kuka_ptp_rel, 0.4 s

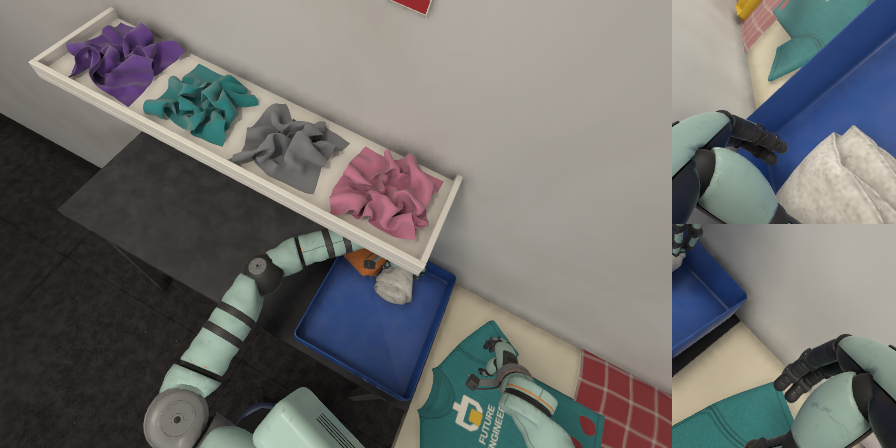R joints 115 99 -75 124 108 -85 81, 531 -284 957, 0 0 -100, 100 -1 0, 43, tips 12 11 105, 17 67 105, 3 67 105. L joints 106 30 -61 54 127 -81 -14, 663 -41 878, 0 -2 -100, -17 99 -2, 75, tips 12 5 105, 18 -83 106, 3 -83 105. Torso joints 101. Base. Camera 246 61 1776, 45 12 -89, 46 -88 12

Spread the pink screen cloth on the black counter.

R: GRIP(42.9)
L: PTP_REL {A1 1.79, A2 4.70, A3 -1.67, A4 8.86, A5 -1.93, A6 0.88, A7 10.13}
L: GRIP(77.1)
